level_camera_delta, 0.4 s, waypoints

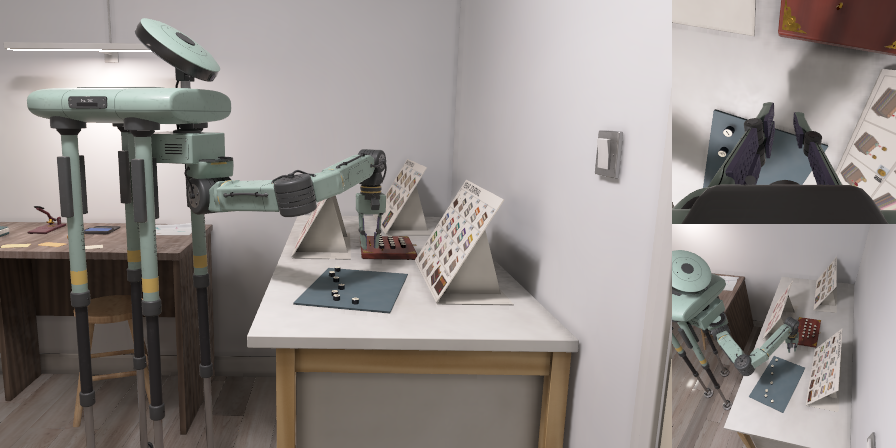R 107 382 1718, 1 100 0, 99 -1 12, 25. Base. Camera 462, 0 19 98, 100 -1 0

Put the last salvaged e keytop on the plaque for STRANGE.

R458499357500487501500
